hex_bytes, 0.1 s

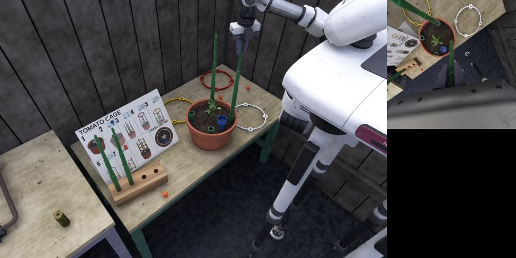R 198 595 971, 0 100 0, 95 0 30, 13. Base. Camera 1153, 0 74 67, 100 0 0

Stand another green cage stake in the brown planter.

8098028668047F0800FF1800800800
